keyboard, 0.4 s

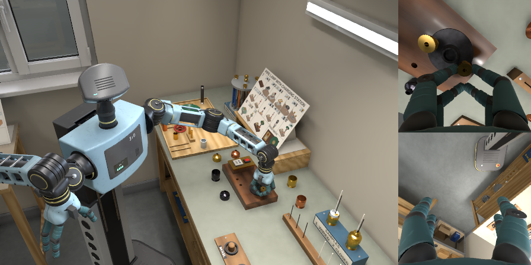R -343 751 564, 0 100 0, 51 0 86, 112, tips 19 -66 131, 19 66 131, -19 66 131, -19 -66 131. L 282 1104 1049, 0 100 0, 82 0 -57, 18, tips 19 17 131, 19 -18 131, -19 -6 127, -19 5 126. Base. Camera 1175, 0 59 80, 100 0 0

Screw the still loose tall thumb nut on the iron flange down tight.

L> a6 w14 e47 x15
